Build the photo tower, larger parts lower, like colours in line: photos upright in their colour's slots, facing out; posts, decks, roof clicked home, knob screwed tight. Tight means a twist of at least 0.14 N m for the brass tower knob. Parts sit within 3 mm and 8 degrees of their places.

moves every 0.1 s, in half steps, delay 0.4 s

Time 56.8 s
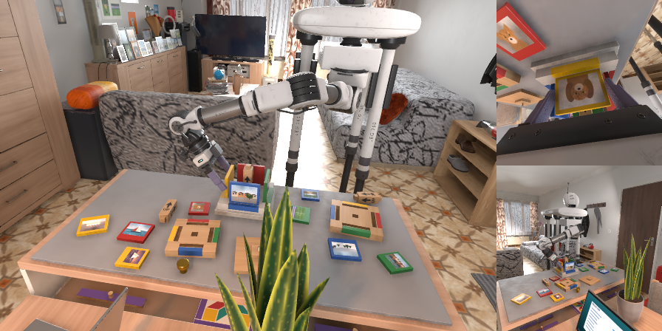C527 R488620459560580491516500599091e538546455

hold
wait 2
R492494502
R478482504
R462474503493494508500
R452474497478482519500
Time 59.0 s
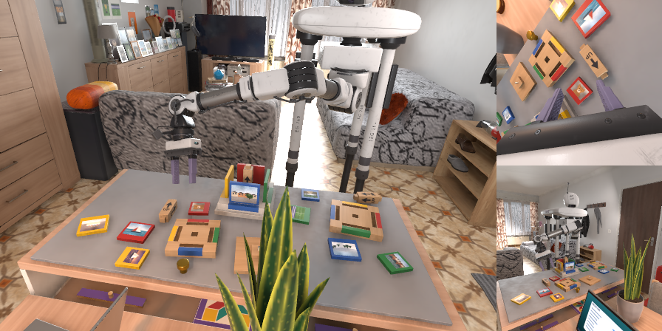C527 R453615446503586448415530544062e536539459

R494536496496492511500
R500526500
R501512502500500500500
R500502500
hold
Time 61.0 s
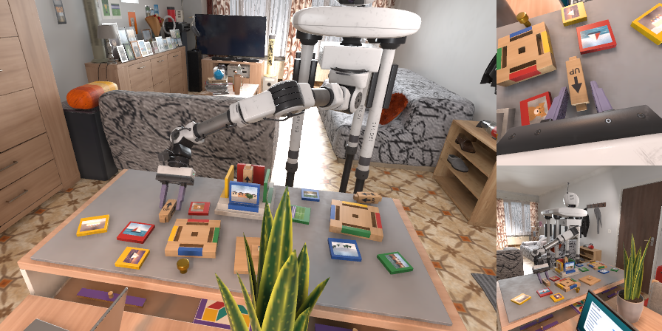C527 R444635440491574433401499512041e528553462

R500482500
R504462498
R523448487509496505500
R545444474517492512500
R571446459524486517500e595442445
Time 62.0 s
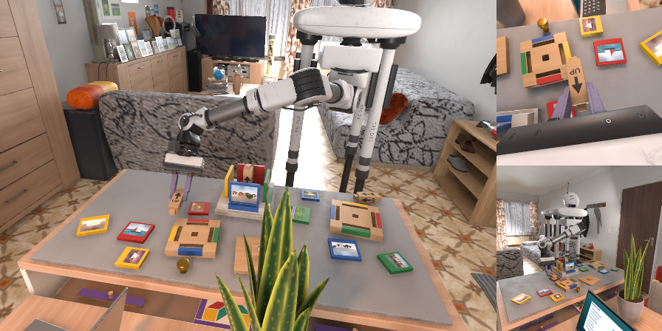C527 R454622434488580442401489505027e541543454

R617478479528472522500
R616482483528472522500
R616486488530472521500
R618486491530472521500
R618486496530472521500
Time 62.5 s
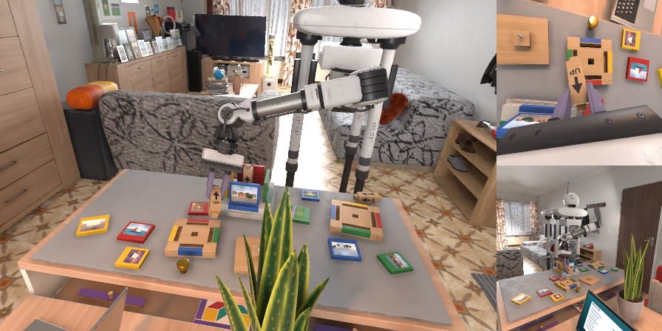C527 R483614425481590461406472479027e577538441

R618488500531472523500
R617490503531472523500
R619492507532472525500
R617492512534472524500
R616492515534474524500
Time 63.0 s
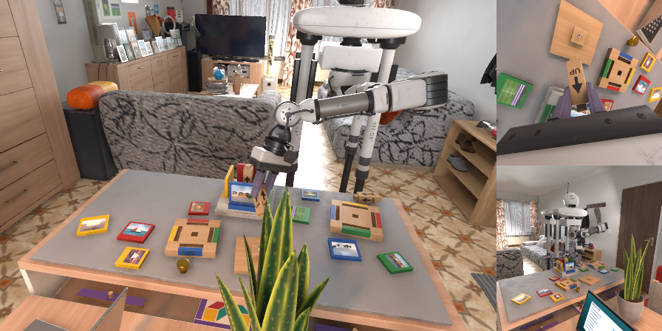C527 R514610422471594480422465448027e616540442

R615492517536476525500
R617494521536476525500
R619496525538476524500
R618498527541478525500e570572604
R614502529544480526500e555574600
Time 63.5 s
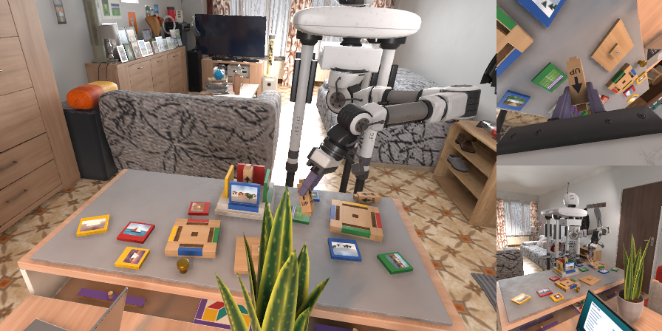C527 R544607425454589497446470422027e652550460

R606508531543482524500e538564588
R579522526531488514500
R550536516516494506500
R523540507507498501500
R507534501
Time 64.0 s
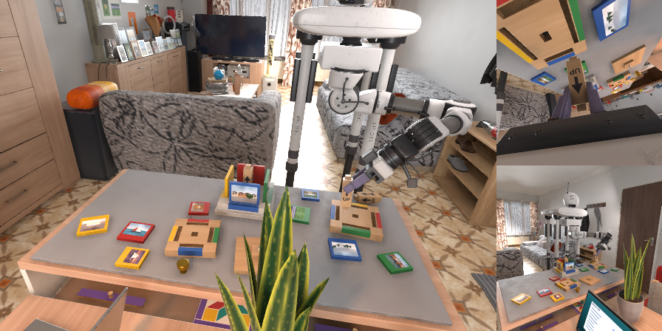C527 R575606431434573515469491405027e673568487

R500520500
hold
hold
hold
R499500498500502500500
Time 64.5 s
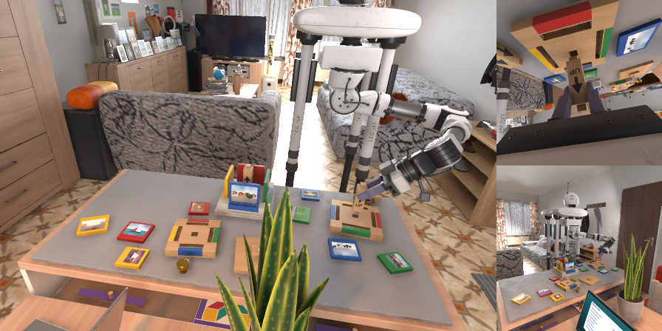C527 R584614434430568520473501404027e677576497

R499502498
R499506498
R500508500
R500510500
R500510500
R500512500
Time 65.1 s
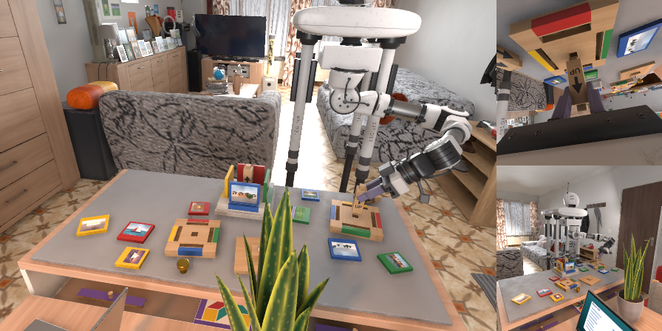C527 R584615434430568521472501404027e676576496

R500514500
R500516500
R500516500
R500516500
R500518500
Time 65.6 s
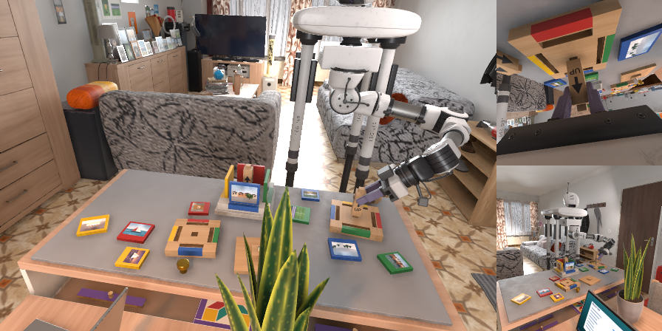C527 R584617433430568521472501404027e676578496

R500520500
hold
hold
R500508500
R500498500500500500500
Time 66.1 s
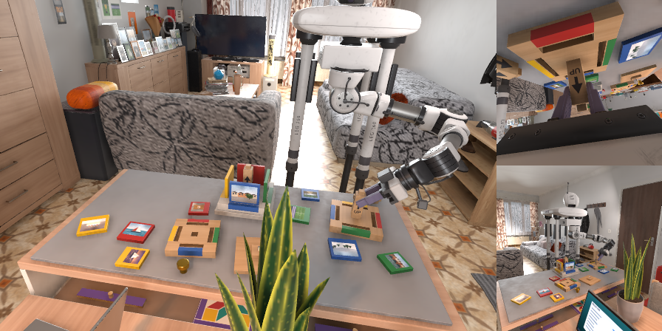C527 R584619433429567520473500404027e676579496

R500480500
R500462500497504499500
R495454504479516494500
R486458509463530492500e497478488
R477464513451544486500e495472480
R469468515447554482500e492470470
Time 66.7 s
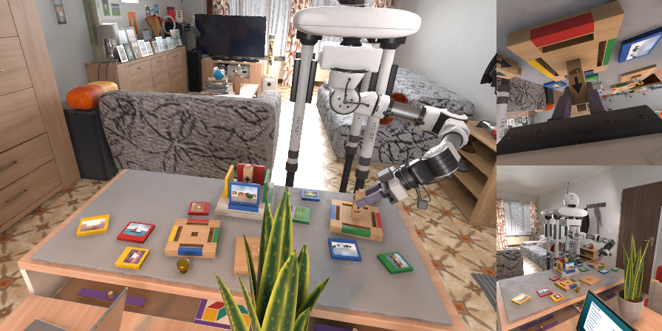C527 R584618433429567520473500404027e676578497

R464472517447562479500e486462458
R461472517450564480500
R460476515455566480500
R460476513458568478500
R458476514461570479500
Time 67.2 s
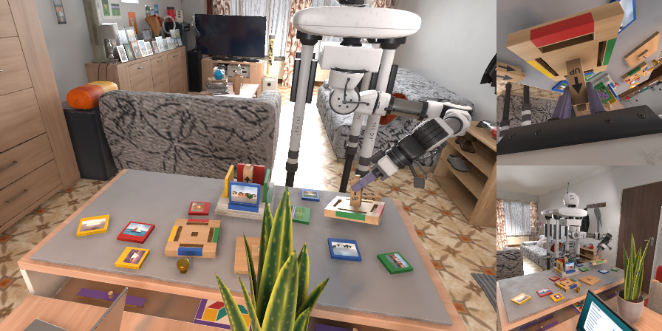C527 R580608436442580515444475421027e676571492

R457474512463572478500
R457474512465574479500
R456476510470574479500
R453476509472576480500e443470439
R453474508473576482500
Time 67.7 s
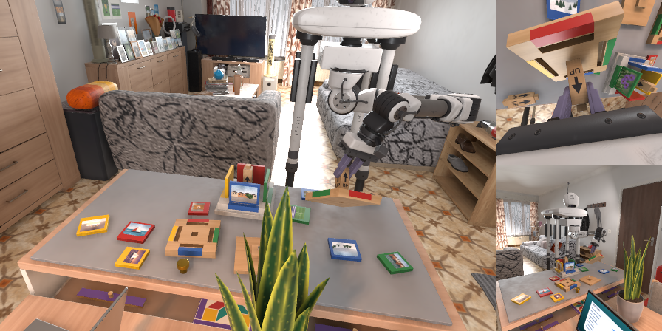C527 R569602440467594507407468482027e668559478

R451474508475576481500
R451474508475576481500
R451474508477576480500
R451476508478576482500
R448476507478576482500
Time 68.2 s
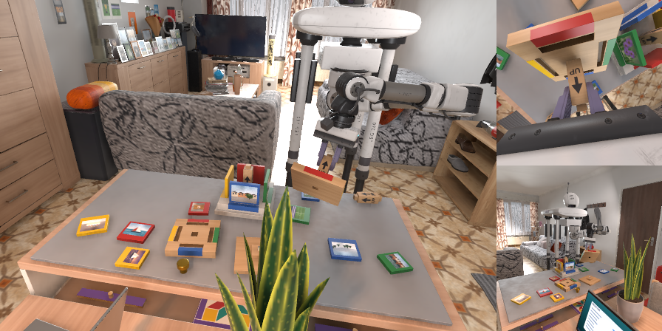C527 R558596443486599496415490552027e654549462

R448474507477578480500
R446474508477576480500e433476472
R444474507477576480500e435478476
R444474507476574478500e433474481
R444474509475574476500e434470488
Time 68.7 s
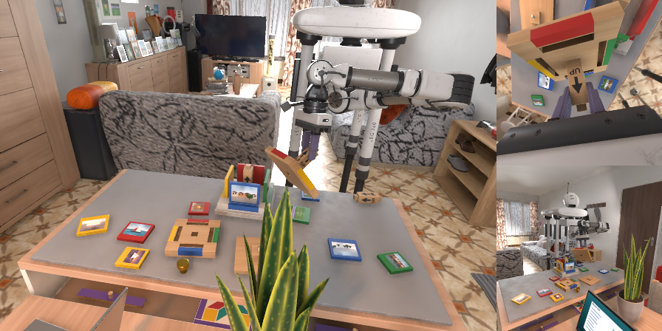C527 R545590446496598481470517594027e637541452

R443474510473572473500e432468489
R441476511471572472500
R439476512470570470500
R443478515469568468500e430484494
R441478515467566465500e423498488
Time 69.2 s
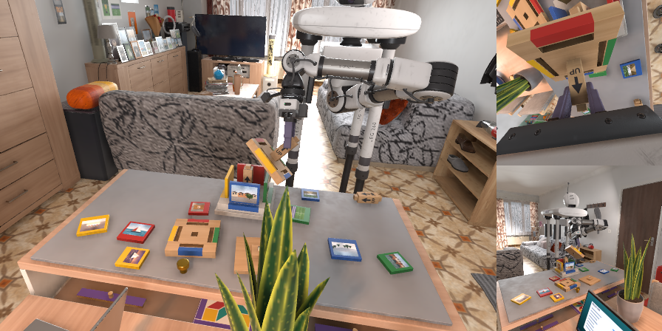C527 R530584448496593463540536585027e620533446

R442482517467564460500e423486497
R444486518466560458500e423478506
R451494519468556458500e426494503
R465510515476542465500e442506499
R478526510488528475500
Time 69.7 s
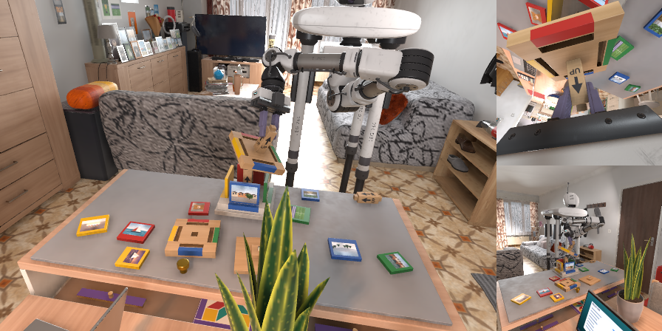C527 R515578451491581442589533532027e601528444

R491530504496514487500
R497526504
R501518502
hold
R500500500500500500500
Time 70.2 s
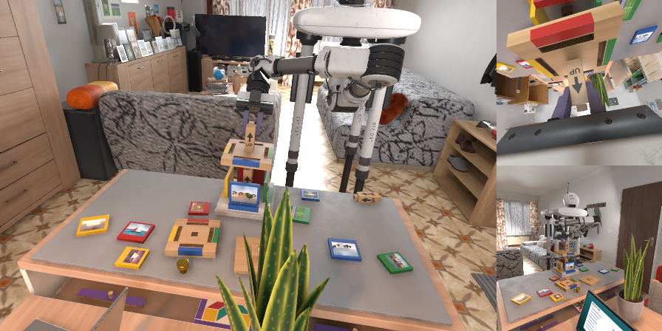C527 R504579455488569428599503486027e584526445

hold
R500498500
R500498500499500498500
R500500500
R500502500497500499500
R500504500
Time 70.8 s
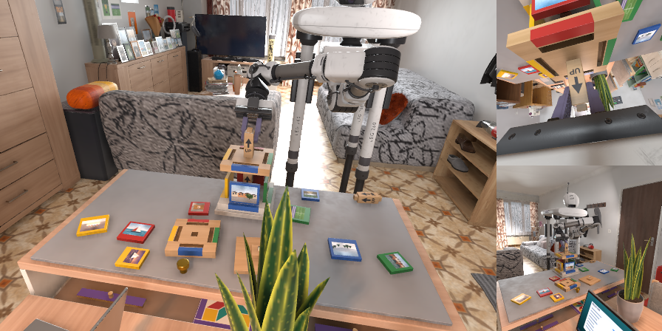C527 R504583455488569429599500483027e583527444

R500506500
R501510502
R501512502
R500512500
R500514500
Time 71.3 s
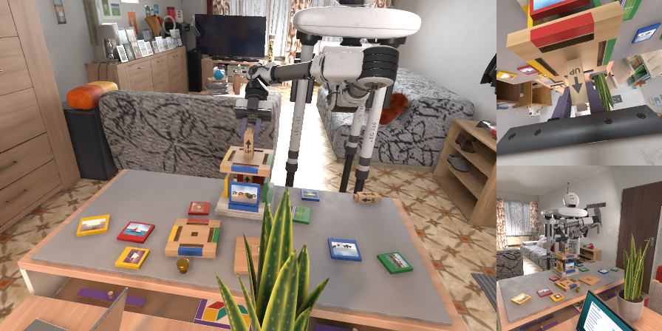C527 R503584455488568428599499483027e582527445

R501516502
R501514502
R500516500
R500516500
hold
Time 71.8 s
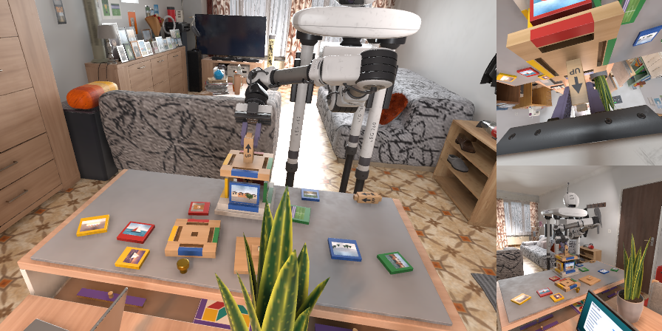C527 R504588455488568428599500483027e581528444

hold
R500506500
R500496500
R501494502499500498500
R501494502
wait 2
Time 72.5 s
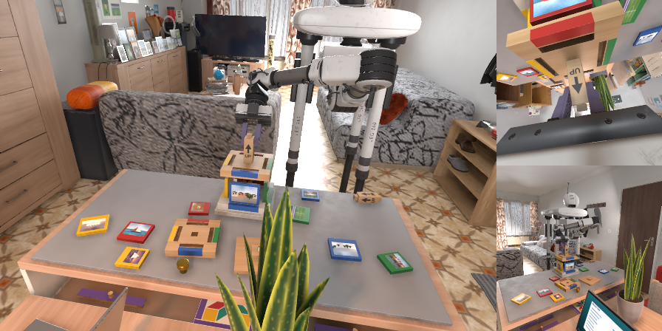C527 R504588455488568427599500483027e581528444

R501496502500500500517
hold
hold
hold
R501498502
hold
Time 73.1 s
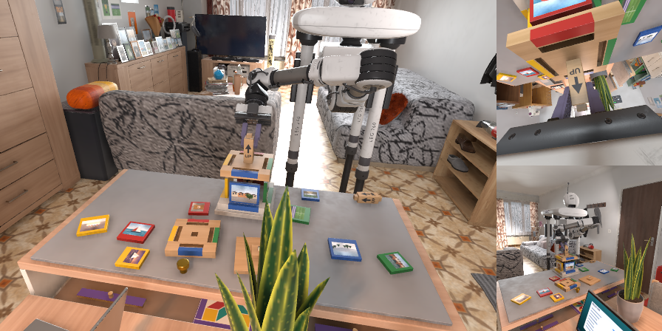C527 R504588455488568428599500484027e581528444

R500498500
R502484508
R503464516
R501442511e507480510
R498432492502500499540e519482506
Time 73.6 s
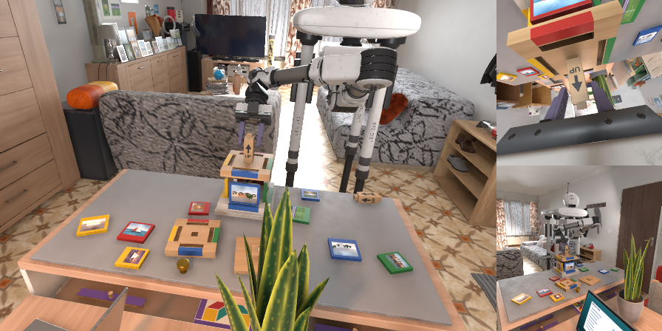C527 R504587455488568427599500483044e581527444

R505454451516498488540e540502496
R515486413534496474540e550524484
R532516396546494467540e549540478
R548532401550494465540e539544479
R564544413550492467536
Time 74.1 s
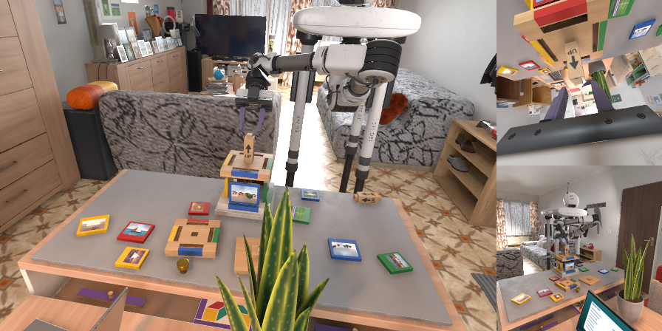C527 R504575456489569428599499483044e583524446

R576550423550488467500
R587558431550486469500e531518496
R593560439548484475500e533512499
R599558447547484482500e538508501
R602562453547482486500e539518499
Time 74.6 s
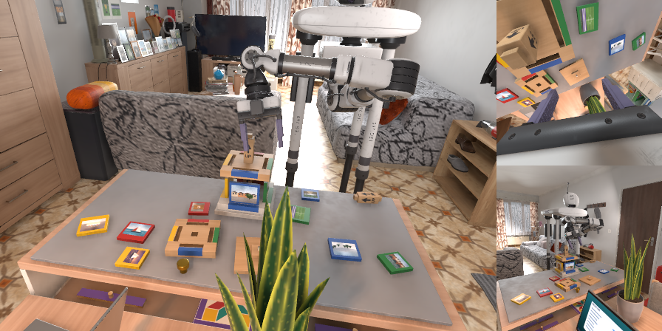C527 R515581431516592464596477484089e594533441

R605562456544482494500e545516501
R604562458541482502500e552526501
R602558459541482511500e553526503
R598556459542482517500e548532503
R585552456542486526500e538542500
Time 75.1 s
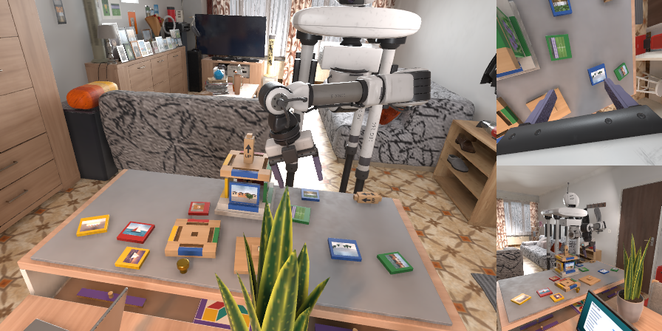C527 R540596416536593509593466485090e603538440

R568552456538488533500e529564495
R540554467530492530500e511568490
R518556482521498521500
R504546494510500511500
R499534498
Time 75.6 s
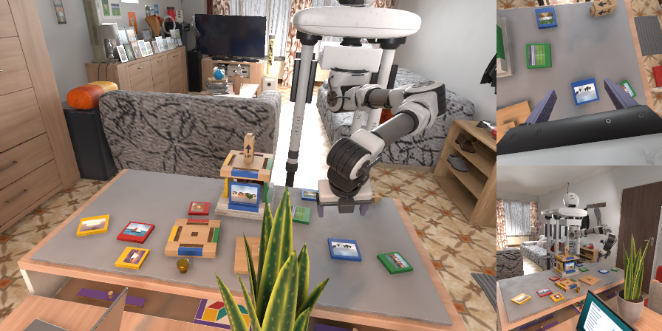C527 R564611404517586548598486489090e616546441

R500518500
hold
hold
hold
R498514501
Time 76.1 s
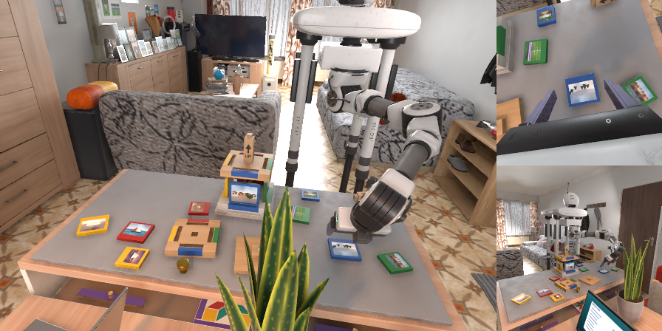C527 R568622401505581559600501491090e617559439

R496528502
R496540502
R498544501
R500542500
R500534500
R500522500500502500500
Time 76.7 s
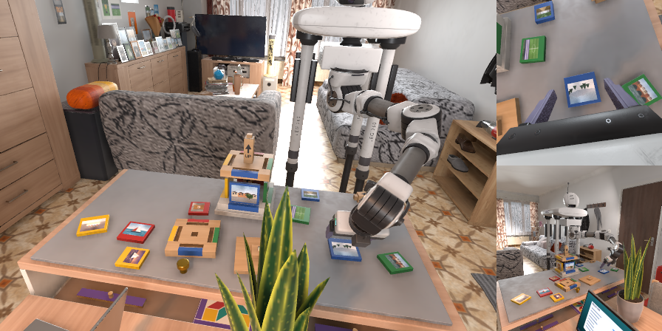C527 R567625401505581559600501491090e616561438

R500514500500502500460
R500506500500500500460
R500502500500500500460
hold
hold
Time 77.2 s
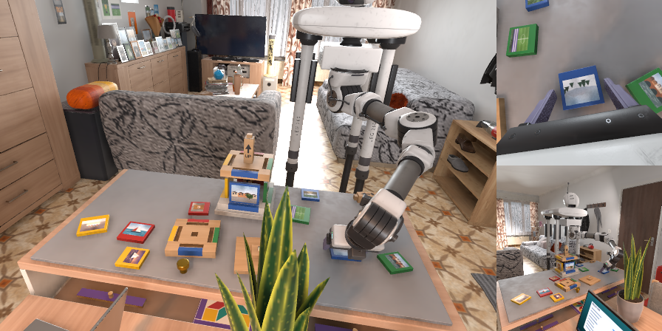C527 R567634401505581559600501490090e615566438

R500500500500500500460
R500496500500500500490
R500482500500500500490
R498462501499496498490
R491450504498482487500
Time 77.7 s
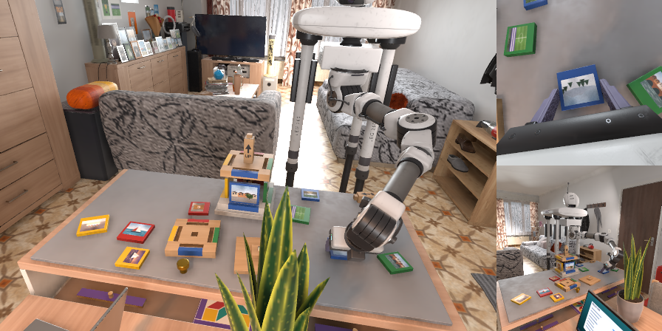C527 R567635401505581559600501490075e615567438

R485444510499466476500
R470444517500452469500e494456501
R456442524504442467500e492456502
R445444524507438468500e487464500
R439446525508438467500e482466500
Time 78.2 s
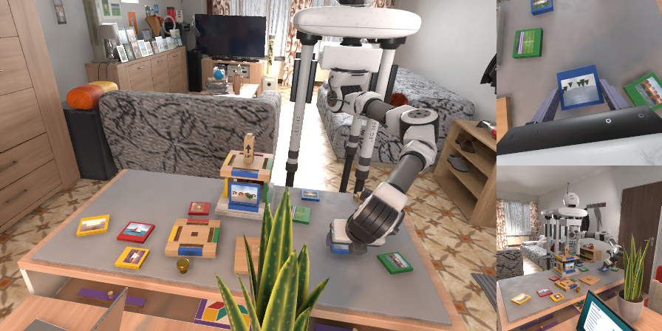C527 R567629401505581558600497495074e616563438

R434450525510438466500e474466497
R432450524514438464500
R432452524515440462500
R430454525516444459500
R431456527515446457500
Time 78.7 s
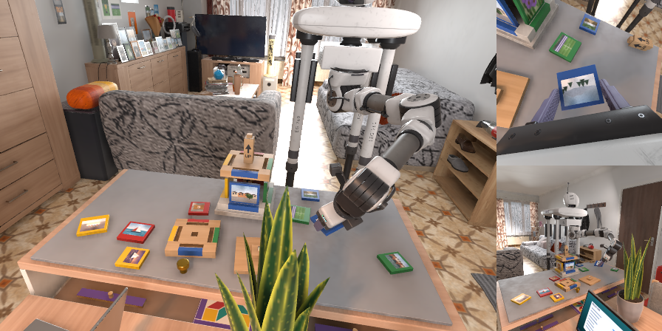C527 R555614407498578563585469542074e613553439

R432458529516448455500
R434458530514450451500e451464504
R435460531515452448500e445462507
R439462534512454447500
R441464535511456446500e452478506
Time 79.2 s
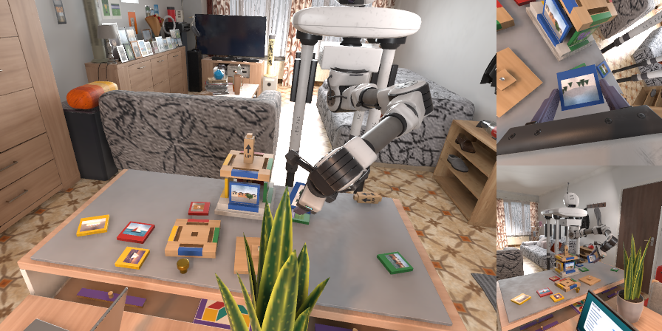C527 R537602414490572569538439569074e604545438

R444464536510458444500e453488505
R445466538511458441500e455494504
R449468541508460438500e453492505
R451470541506462439500e456494506
R454474542505464437500e453496508
